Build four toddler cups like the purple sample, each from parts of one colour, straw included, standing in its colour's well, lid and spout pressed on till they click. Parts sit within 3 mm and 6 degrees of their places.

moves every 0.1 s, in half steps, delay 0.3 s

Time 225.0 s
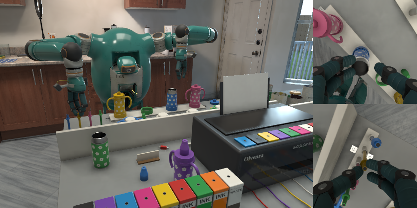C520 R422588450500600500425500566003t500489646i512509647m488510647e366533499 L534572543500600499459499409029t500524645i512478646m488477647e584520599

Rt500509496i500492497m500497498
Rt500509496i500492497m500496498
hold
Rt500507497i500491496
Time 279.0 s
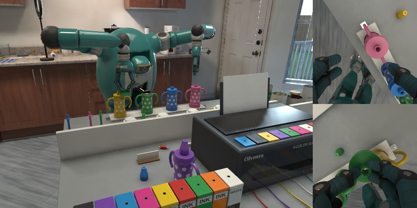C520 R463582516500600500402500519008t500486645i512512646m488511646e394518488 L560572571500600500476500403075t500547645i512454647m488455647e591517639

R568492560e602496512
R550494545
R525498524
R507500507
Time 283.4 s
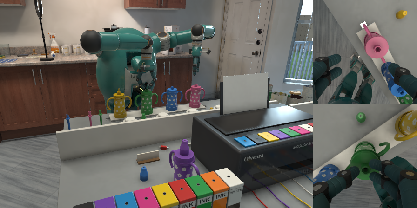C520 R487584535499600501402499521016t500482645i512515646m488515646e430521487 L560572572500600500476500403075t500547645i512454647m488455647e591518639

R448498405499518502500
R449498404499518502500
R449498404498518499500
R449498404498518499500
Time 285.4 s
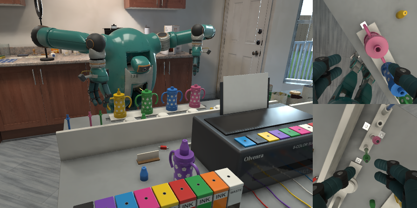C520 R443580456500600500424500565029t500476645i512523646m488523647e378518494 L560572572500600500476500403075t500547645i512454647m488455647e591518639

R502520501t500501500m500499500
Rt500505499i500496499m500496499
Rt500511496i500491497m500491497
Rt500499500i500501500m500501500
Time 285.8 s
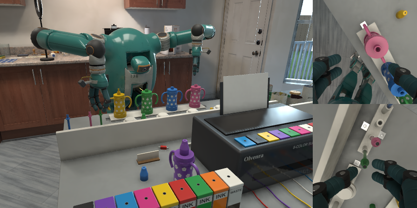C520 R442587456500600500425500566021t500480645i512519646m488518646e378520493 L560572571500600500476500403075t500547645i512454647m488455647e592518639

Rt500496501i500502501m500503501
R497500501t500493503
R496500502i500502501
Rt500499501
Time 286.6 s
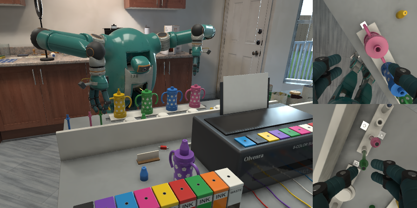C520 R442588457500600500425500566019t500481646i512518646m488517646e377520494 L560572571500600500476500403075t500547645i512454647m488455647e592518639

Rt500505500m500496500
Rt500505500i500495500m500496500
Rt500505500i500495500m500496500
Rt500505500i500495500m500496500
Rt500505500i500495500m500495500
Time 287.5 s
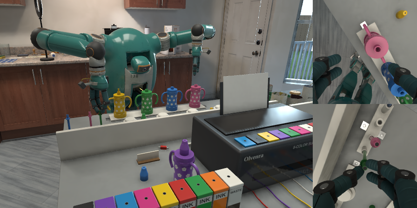C520 R442588457500600500425500566002t500490646i512510647m488510646e377520494 L560572571500600500476500403075t500547645i512454647m488455647e592518639

Rt500510496i500492497m500497498
Ri500491497m500496498
Ri500490496
hold
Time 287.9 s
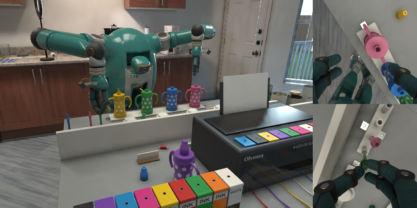C520 R442588457500600500425500566000t500492646i512510647m488506646e377520494 L560572571500600500476500403075t500547645i512454647m488455647e592518639

hold
R500472500
R502444501
R507424512
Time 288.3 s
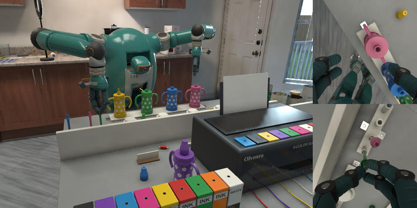C520 R442588457500600500425500566000t500493645i512510647m488504645e377520494 L560572571500600500476500403075t500547645i512454647m488455647e592518639

R516422527
R530438553501500503500
R543462576
R549472585501498503500e523482494
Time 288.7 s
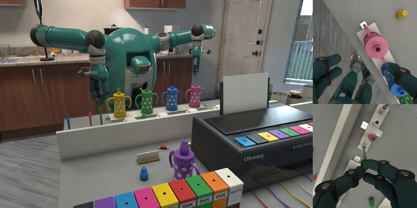C520 R443575459500600499425501566000t500493645i512510647m488504645e377517494 L560572571500600500476500403075t500547645i512454647m488455647e592518639

R551472586501500503500
R551472586502500504500
R550476588
R549472585501500503500
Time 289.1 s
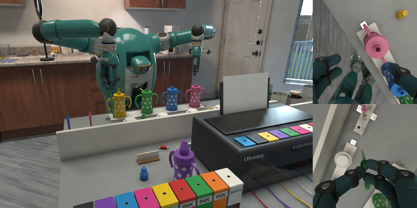C520 R451567472499600500425499566000t500493645i512510647m488504645e380513494 L560572571500600500476500403075t500547645i512454647m488455647e591518639

R549472585
R551472586502500501500e564478490
R551472586502500504500e572474493
R551472586e577474496
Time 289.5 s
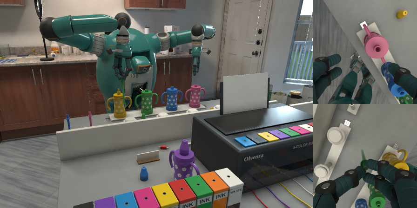C520 R463560494496600500425497566000t500493645i512510647m488504645e390510491 L560572571500600500476500403075t500547645i512454647m488455647e591518639

R551472586
R548474587502500501500
R549472585501500503500
R549474585501500503500
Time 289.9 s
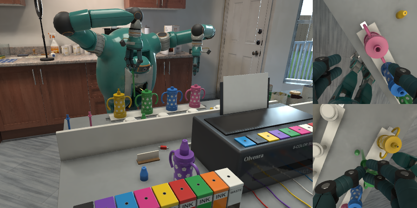C520 R475554513494600500425495566000t500493645i512510647m488504645e406505489 L560572571500600500476500403075t500547645i512454647m488455647e591517639

R547478581
R535500559502500501500
R520522535
R507522514
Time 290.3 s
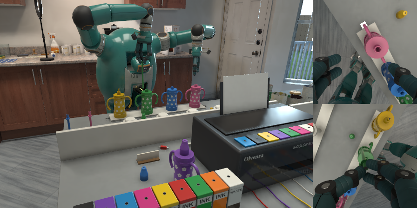C520 R486548532492600500425494566000t500493645i512510647m488504645e425499492 L560572571500600500476500403075t500547645i512454647m488455647e591518639

hold
hold
hold
hold
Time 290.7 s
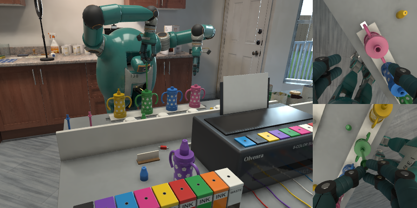C520 R490551538491600501425493566000t500493645i512510647m488504645e435498494 L560572571500600500476500403075t500547645i512454647m488455647e591518639

hold
R501500498
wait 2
Rt500506497i500489495
hold
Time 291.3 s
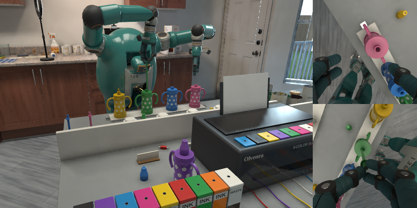C520 R490551538492600501425493566000t500493645i512510647m488504645e434498494 L560572571500600500476500403075t500547645i512454647m488455647e591518639

hold
R496502502
R495506504
hold
R499502502
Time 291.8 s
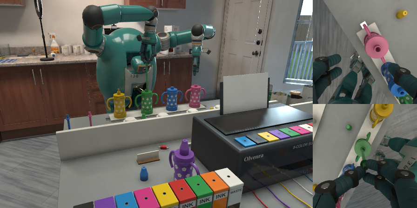C520 R490551538492600501425493566000t500493645i512509647m488504645e434498494 L560572571500600500476500403075t500547645i512454647m488455647e591518639

hold
hold
R500508500
R501518503
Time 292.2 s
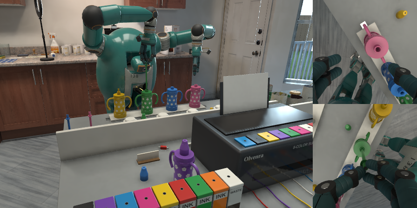C520 R489552539492600501425493566000t500493645i512509647m488504645e434498494 L560572571500600500476500403075t500547645i512454647m488455647e591518639

R501528503
R500536500
R501550498e504520493
R500564500e506528492
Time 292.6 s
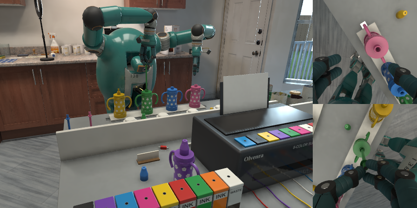C520 R489554539492600501425493566000t500493645i512509647m488504645e435499494 L560572571500600500476500403075t500547645i512454647m488455647e591518639

R500572500e508536491
R500572500
R500570500
R500566500
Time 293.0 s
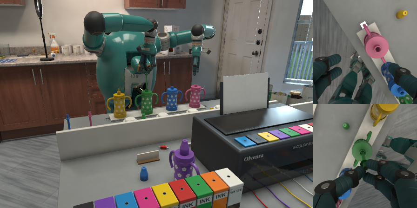C520 R489564539492600501425493566000t500493645i512509647m488504645e436504492 L560572572500600500476500403075t500547645i512454647m488455647e591518639

R500554500
R500540500
R500522500
hold
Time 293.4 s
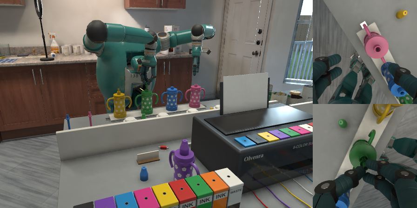C520 R489581539491600501425493566000t500493645i512509647m488504645e438513490 L560572571500600500476500403075t500547645i512454647m488455647e591517639

hold
R500504500502500501500
hold
hold
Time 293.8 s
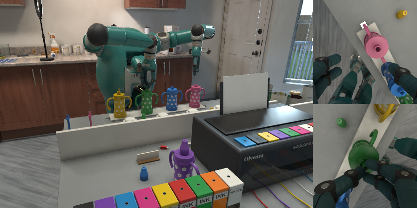C520 R489585539492600501425493566000t500493645i512509646m488504645e439516490 L560572572500600500476500403075t500547645i512454647m488455647e591517639

R499502502t500504498i500492497
Rt500501500i500497499m500499500
R500500500t500499500i500501500m500501500
R500494500t500498500i500502500m500503500
R498472499t500497500i500503500m500504500
R498452489499498497500t500496500i500504500m500505501
R495458456501492496500t500487500i500512500m500514501
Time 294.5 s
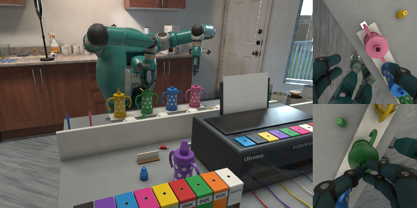C520 R489585539491600501425493566000t500492645i512510647m488503645e439516490 L560572571500600500476500403075t500547645i512454647m488455647e591517639

R490480424499486494500t500484500i500514500m500518501
R488508406500484493500i500511500m500516501
R490532407498484492500
R491558422500486493500e447532486
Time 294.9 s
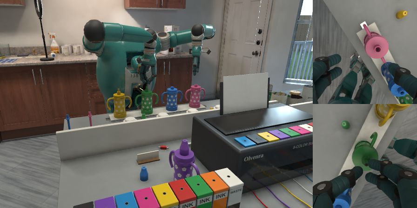C520 R489578537493600501424494564005t500488645i512513647m488508645e434512489 L560572572500600500476500403075t500547645i512454647m488455647e591517640

R494578443499488494500
R497594469
R499596487m500501500
R501584498
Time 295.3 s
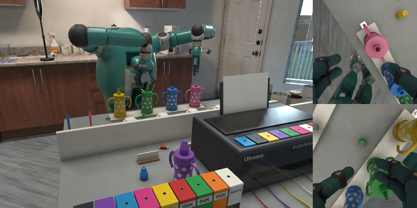C520 R486584516499600501416498554034t500474645i512526647m488525646e419517486 L560572571500600500476500403075t500547645i512454647m488455647e591518639

R502562501
R500534500
hold
hold
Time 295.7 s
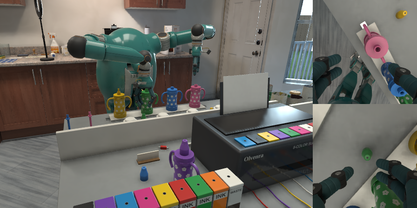C520 R486603511499600500415500552035t500473645i512526647m488526646e419529484 L560572571500600500476500403075t500547645i512454647m488455647e592518639

hold
hold
hold
R494520498
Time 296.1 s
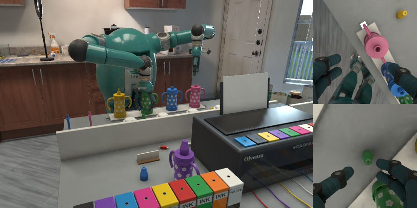C520 R486608511500600500415500552035t500473645i512526647m488526646e419531484 L560572571500600500476500403075t500547645i512454647m488455647e591518639

R488542497
R491552496501500498500
R497546498
R500528500
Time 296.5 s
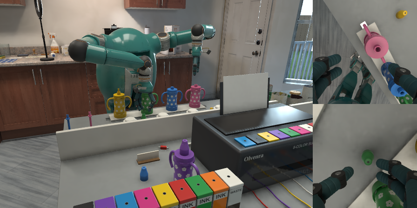C520 R485609511500600499415500552035t500473645i512526647m488526646e419532484 L560572572500600500476500403075t500547645i512454647m488455647e591518639

hold
hold
hold
Rt500504500i500494500m500495500
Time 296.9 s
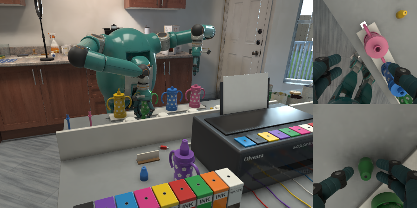C520 R484619511500600500415500552035t500473645i512526647m488526646e418538484 L560572571500600500476500403075t500547645i512454647m488455647e592518639

hold
Rt500504500
Rt500504500i500494499m500495500
Rt500504500i500494499m500495500
Rt500504500i500495500
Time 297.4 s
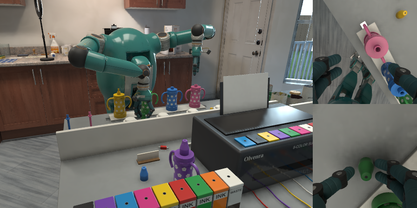C520 R484619511500600500415500552029t500476645i512522647m488523646e418538484 L560572571500600500476500403075t500547645i512454647m488455647e592518639

Rt500504500i500496500m500495500
Rt500504500i500496500m500495500
Rt500499500i500499500m500495500
Rt500505498i500496498m500496498
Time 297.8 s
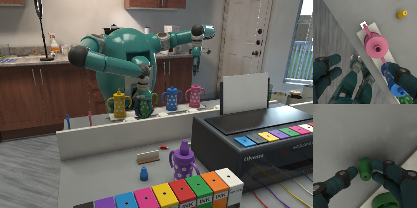C520 R484619511500600500415500552019t500480645i512516646m488518646e418538484 L560572571500600500476500403075t500547645i512454647m488455647e592518639

Rt500512495i500491496m500492496
Rt500513495i500492497m500493497
hold
Rm500492497
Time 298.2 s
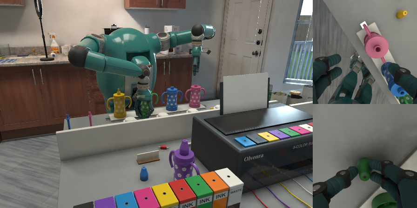C520 R484619511500600500415500552016t500481645i512514646m488515647e418538484 L560572571500600500476500403075t500547645i512454647m488455647e592518639

Ri500491497
Rt500511496m500491497
hold
R500488500t500512496e502486501
R500466500i500490496m500490496
R500438500t500513495m500489496
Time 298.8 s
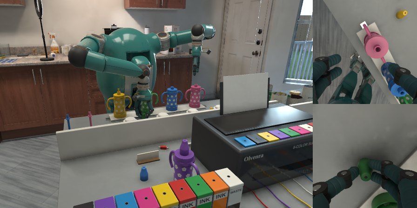C520 R484619511500600500415500552014t500483645i512514646m488515646e418538484 L560572571500600500476500403075t500547645i512454647m488455647e592518639

R499418502i500490496
R501406503i500489496m500488495
R502406508t500514494m500487495
R501408520501498503500t500515494i500488496
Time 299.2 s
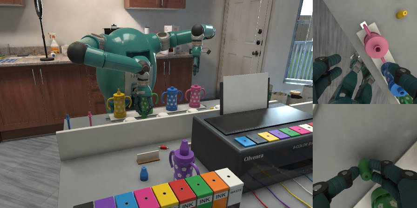C520 R484613511500600500415500552014t500484645i512514646m488515646e417533484 L560572571500600500476500403075t500547645i512454647m488455647e591518639

R505412537e519446508
R509422552501500503500e531448511
R510434564499502504500
R511444574
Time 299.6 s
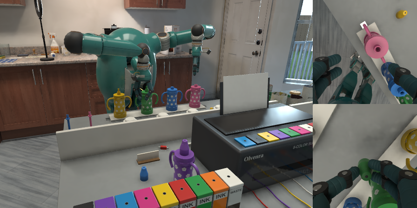C520 R484591513500600500414500552013t500484645i512513646m488515646e416522485 L560572571500600500476500403075t500547645i512454647m488455647e591518639

R512450580501500503500
R509468566501500503500
R506500545
R503516524
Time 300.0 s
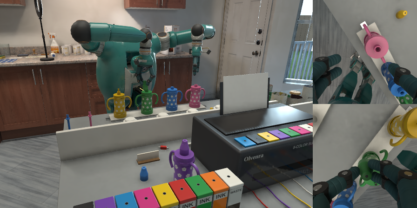C520 R486575527498600500415499552013t500484645i512513646m488515646e424512487 L560572572500600500476500403075t500547645i512454647m488455647e591517639

R502512508502500501500
hold
hold
hold
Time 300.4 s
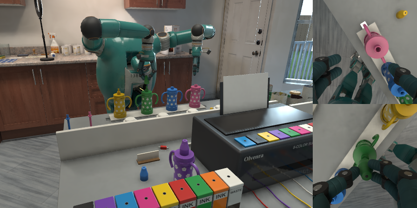C520 R488573537497600500415497552013t500484645i512513646m488515646e433509490 L560572572500600500476500403075t500547645i512454647m488455647e591517639

R501504498498500503500
R501508498494500508500
R503510499494500508500
R503512499496500507500
R501520498497500505500
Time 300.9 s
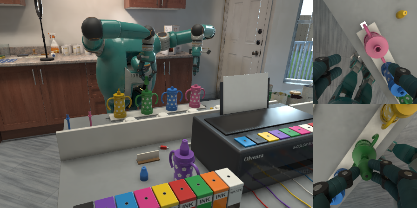C520 R488574537495600500415496552013t500484645i512513646m488515646e434510490 L560572571500600500476500403075t500547645i512454647m488455647e591517639

R500526500
R499528502
R500528500
R500524500
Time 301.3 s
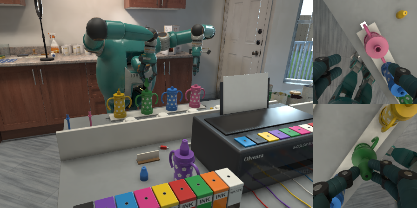C520 R488577537490599496415493552013t500484645i512513646m488515646e438510491 L560572572500600500476500403075t500547645i512454647m488455647e591517639

R500522500
R500520500
R500520500
R500526500
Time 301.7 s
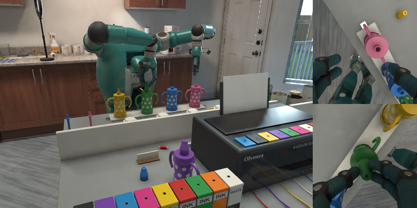C520 R488583537490599496415493552013t500484645i512513646m488515646e439514490 L560572571500600500476500403075t500547645i512454647m488455647e591517639

R500532500502500501500
R500532500
R500528500
R500518500
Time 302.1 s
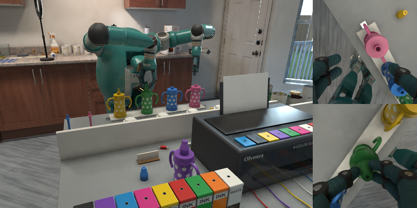C520 R488585537490599496415494552013t500485644i512514646m488516646e439515490 L560572572500600500476500403075t500547645i512454647m488455647e591517639

R500508500
R500496500
R499488502
R499490502
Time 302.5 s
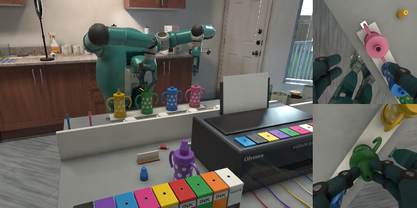C520 R488585537489599496415493552013t500485644i512515646m488517646e440516490 L560572572500600500476500403075t500547645i512454647m488455647e591518639

hold
hold
hold
R501504498500504500500
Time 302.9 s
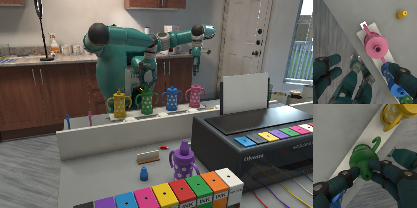C520 R488584537489599496415493552013t500484644i512513647m488516646e439515490 L560572571500600500476500403075t500547645i512454647m488455647e591517640

R501506498500508500500
R500506500t500515493i500489495m500487495
Re500494500
hold
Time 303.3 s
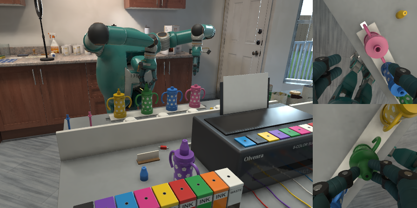C520 R488584537489599497416493554013t500484644i512513647m488516646e439515490 L560572571500600500476500403075t500547645i512454647m488455647e591517640

hold
R500498500t500512496i500491497m500490497 L522500510500498500500
Rt500504499i500497499m500497499 L544500520
Rt500499500i500501500m500501500 L551500524500498500500
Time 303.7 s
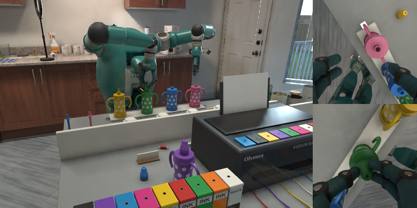C520 R488584537489599497417493555013t500484644i512513646m488516646e439514490 L560572572500600500476500403075t500547645i512454647m488455647e591518639

R502492501t500498500i500502500m500502500 L545502523500498500500
R500470500t500497500i500503500m500503500 L527502513
R494450494t500496500i500504500m500504500
R475458469501500498500t500492500i500511500m500508500
